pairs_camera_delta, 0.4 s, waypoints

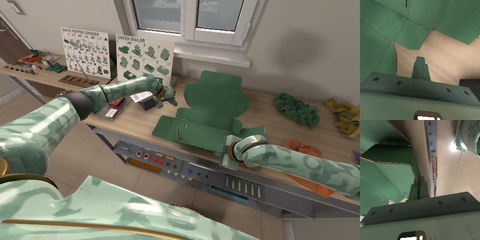R 160 141 539, -23 26 94, -29 90 -33, 3. L -27 -93 722, 54 37 75, -83 10 55, 0. Base. Head 17 52. Camera 563, 0 -62 -78

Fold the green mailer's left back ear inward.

R: position x=+0 y=+0 z=+0 rotation rx=+0.0 ry=-0.2 rz=+0.2 grip=-3 | L: position x=+29 y=+24 z=+24 rotation rx=+0.1 ry=+1.0 rz=-1.2 grip=+1 | base forward=+0 left=+0 turn_left=+0.0 | head pan=-0.2 tilt=+0.0
